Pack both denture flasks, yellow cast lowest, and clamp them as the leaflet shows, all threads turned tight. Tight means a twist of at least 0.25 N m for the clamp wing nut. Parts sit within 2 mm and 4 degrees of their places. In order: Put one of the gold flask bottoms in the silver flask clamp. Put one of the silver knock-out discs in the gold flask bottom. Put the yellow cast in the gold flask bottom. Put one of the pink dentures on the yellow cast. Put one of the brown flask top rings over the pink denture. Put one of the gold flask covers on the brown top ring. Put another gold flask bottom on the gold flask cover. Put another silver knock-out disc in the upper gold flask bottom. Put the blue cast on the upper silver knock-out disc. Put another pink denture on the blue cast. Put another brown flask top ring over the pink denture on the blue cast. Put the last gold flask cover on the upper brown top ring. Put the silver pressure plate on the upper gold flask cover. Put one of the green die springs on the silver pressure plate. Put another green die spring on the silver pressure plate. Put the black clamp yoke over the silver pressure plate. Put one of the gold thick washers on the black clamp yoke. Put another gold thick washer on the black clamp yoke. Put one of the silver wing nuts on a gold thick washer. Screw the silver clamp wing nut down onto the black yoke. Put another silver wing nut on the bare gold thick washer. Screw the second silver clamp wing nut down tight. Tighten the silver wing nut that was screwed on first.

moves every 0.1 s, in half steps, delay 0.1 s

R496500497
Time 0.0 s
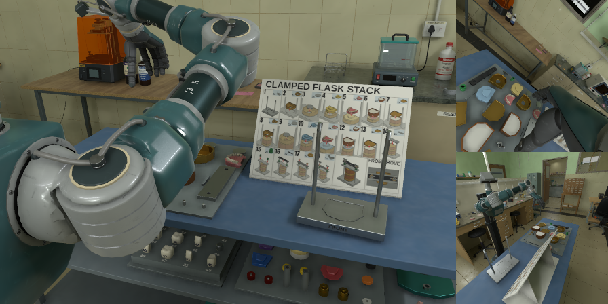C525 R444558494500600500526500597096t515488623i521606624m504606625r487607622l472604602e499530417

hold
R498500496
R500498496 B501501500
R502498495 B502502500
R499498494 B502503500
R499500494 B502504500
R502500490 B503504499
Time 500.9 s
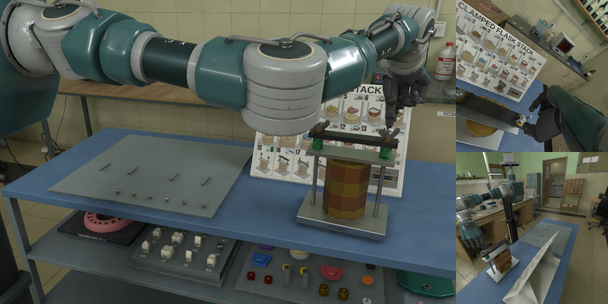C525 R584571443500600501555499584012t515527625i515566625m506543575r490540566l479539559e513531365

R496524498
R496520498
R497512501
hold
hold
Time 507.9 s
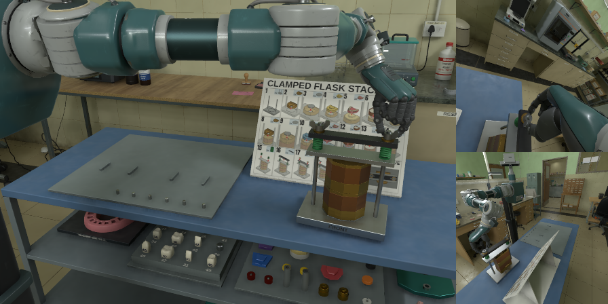C525 R584577443501600501567501425010t508529624i517564626m506543572r490541564l478539558e523521390

Re502490514
hold
hold
Rt507499500
hold
R495498497500510500500
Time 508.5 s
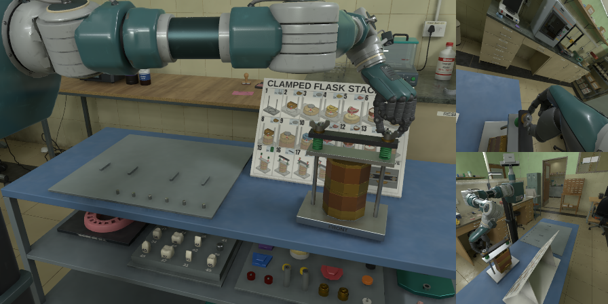C525 R584577444501600501562501422010t508529624i517565626m506543573r490541565l478540558e523521392

R495498497500520500500e502490528
R494498499499526502500
R494498499499526502500
R494498499500526500500
R494498499500526500500
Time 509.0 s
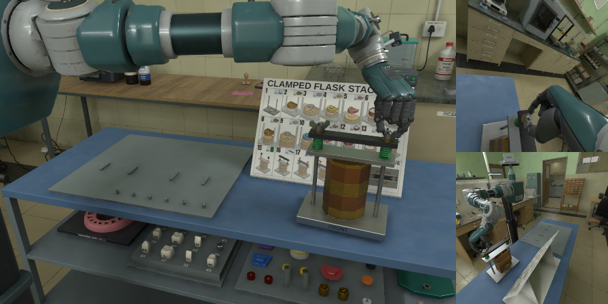C525 R584577443501600501549500413010t508529623i517564626m506543573r490541565l478540558e523519396

R494498499500526500500
R494498499500524500500
R494498499502516501500
hold
hold
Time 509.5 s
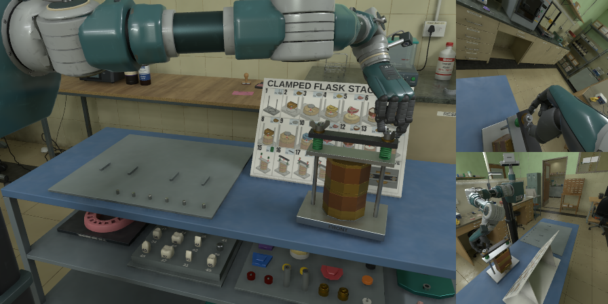C525 R584577443501600501534501406010t507529623i517564626m506543573r490541565l478540558e524519401

R494498499499518502500
R494498499499536502500
R493498501500544500500
R494498499500542500500e498496552
R494498499502528501500
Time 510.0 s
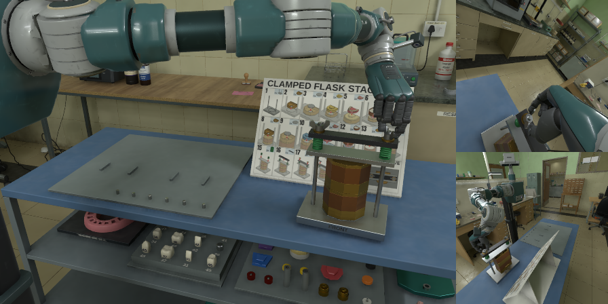C525 R585577443501600500514500401010t506529623i517564625m506543573r490541565l478540558e524519406

R493496501502514501500
hold
hold
R493498501500516500500
R493498501500528500500
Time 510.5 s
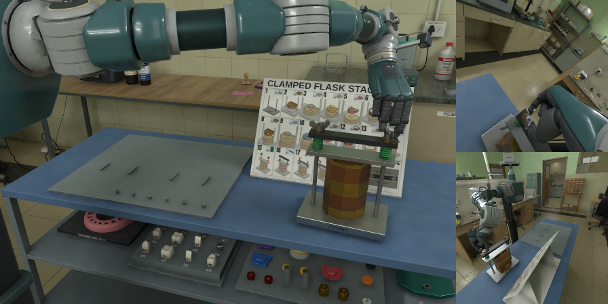C525 R585577443501600501505501400010t505529623i517564625m506543573r490541565l478540558e524518410

R493498501502536501500
R491498500502534501500
R490498502502524501500
hold
hold
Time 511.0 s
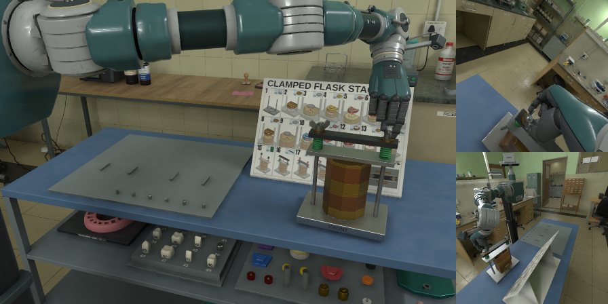C525 R585577443501600500482500402010t505529623i517564626m506543573r490541565l478540558e523519417

R493498501502518501500
R493498501502532501500
R492498503500528500500
hold
hold
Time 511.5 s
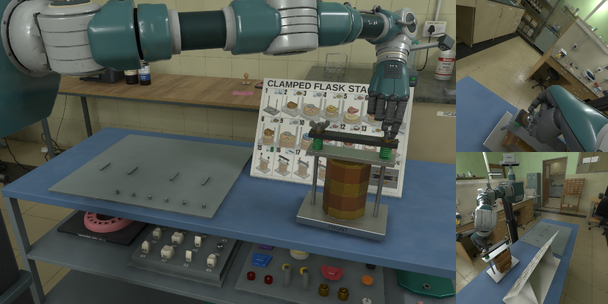C525 R585577443501600500469500405009t504530622i517565626m506543573r490541565l478540558e522520422

hold
R491498500502490501500
R491498500502476501500
R491498500502468501500
R493498501502466501500
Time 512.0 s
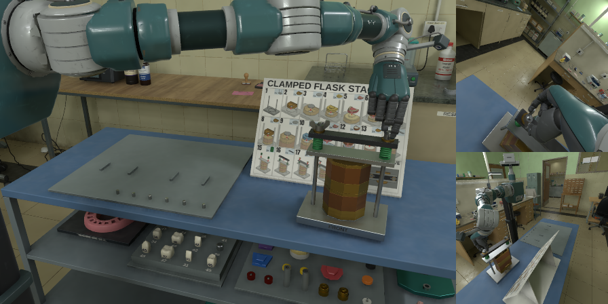C525 R584577443501600500480500402010t506529623i517565626m506543573r490541565l478540558e523519419

R493498501502464501500
R495498502502464501500
R496498500502464501500e500490471
R496498498500464500500
R496498498500464500500
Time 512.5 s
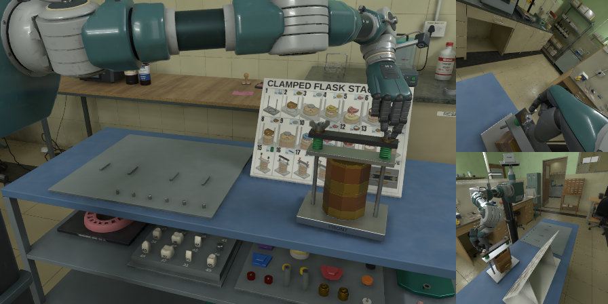C525 R584577444500600501511501401011t513528624i515566626m506543573r490541565l478540558e524518409

R496498498500466500500
R496492498500470500500
R496484498500474500500i500501500m500500501r500499501l500500501
R496486498501484498500
hold
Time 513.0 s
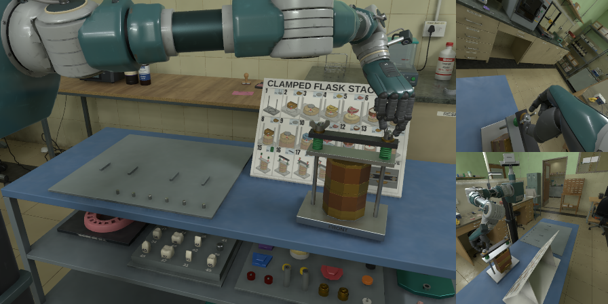C525 R584575443500600500536500407012t515528624i515566626m506543573r490540565l478539559e524518402

Rt500499501
hold
hold
R496486498499488502500
R496476498499474502500
R497478496499448502500
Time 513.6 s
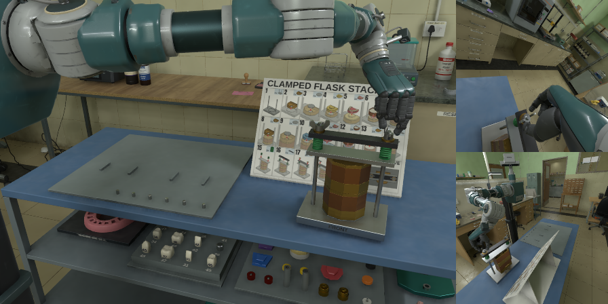C525 R584574444500600500540500408013t514527625i515567626m506543574r490540566l478539559e524518400

R497492496500426500500
R497500496500410500500
R496500498500406500500
R496500498502404501500
R496498498502402501500e471534420
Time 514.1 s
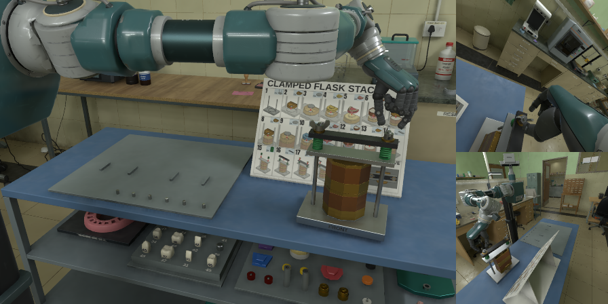C525 R584572443500600500586500449013t515527625i515567626m506543574r490540566l478539559e521522383

R496500498502402501500
R496500498502402501500e471534440
R496500498502402501500
R498500499502402501500
R498500499502404501500e490514484
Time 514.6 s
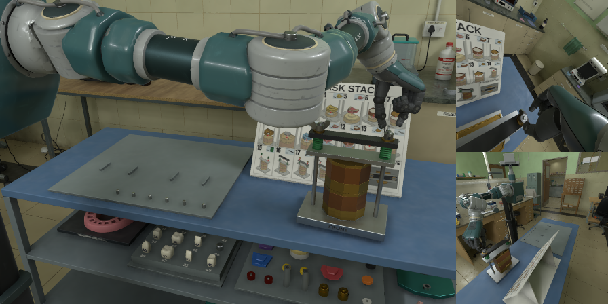C525 R584572443500600499595501531013t515527625i515567626m506543574r490540566l478539559e514530367

R498498499504404502500
R498498499504402502500
R497496501504400502500
R496498500502402501500
R496498500502402501500
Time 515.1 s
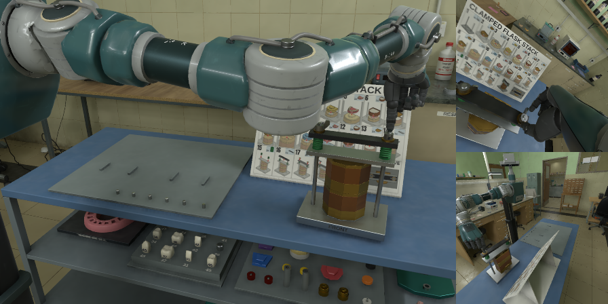C525 R584572443499600500541500591013t515527625i515567626m506543574r490540566l478539559e514531367

R496496500503402499500
R497494501503406499500
R496502500501428498500
R495510502501452498500
R492522498500476500500
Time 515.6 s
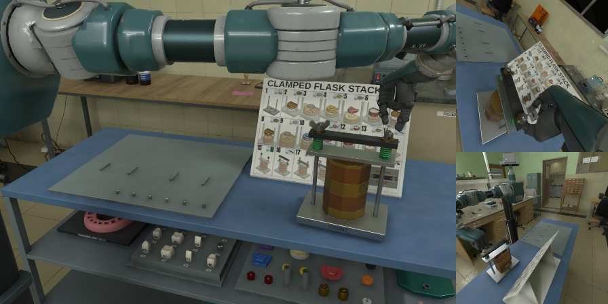C525 R584573443500600501465500594013t515527625i515567626m506543574r490540566l478539559e522521388

R493524497
R492516494
hold
R492498498
hold
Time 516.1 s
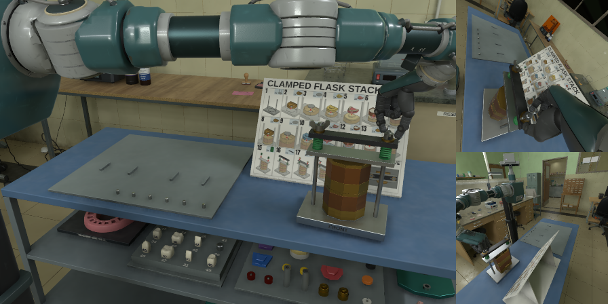C525 R584577443500600500455499589013t515527625i515567626m506543574r490540566l478539559e523520394

hold
hold
hold
R490496498
hold
R490496498
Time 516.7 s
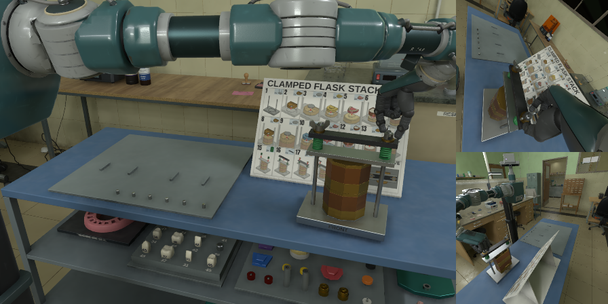C525 R584577443500600500455500589013t515527625i515567626m506543574r490540566l478539559e523520393

hold
hold
hold
R493500497500528500500
R493500497500556500500
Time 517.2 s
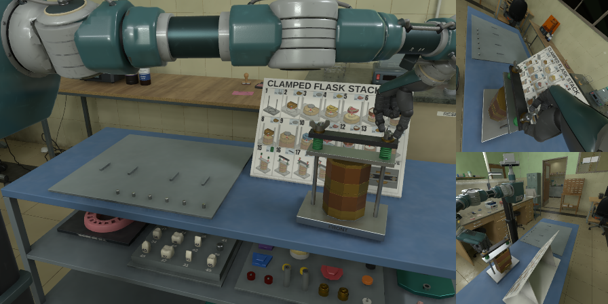C525 R584577443500600500456500590013t515527625i515567626m506543574r490540566l478539559e523520393

R492496494500572500500
R493494497500570500500
R495496502501558498500
R496496503503544499500t502500499
R497496501503536499500i499499499
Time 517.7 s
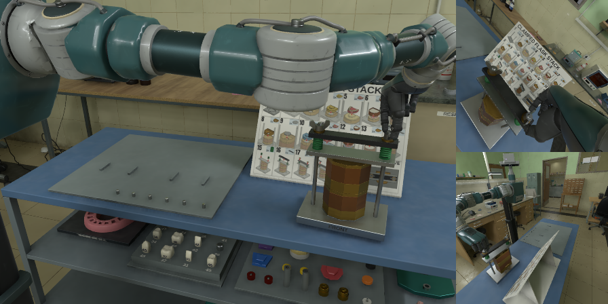C525 R583577443500600500509500600014t510526625i516567626m506543574r490540566l478539559e518527373

R498498499501534498500t507503499
R498496499501524498500t509504500
Rt511505500
hold
R500496500500502500500t514506500i497500500
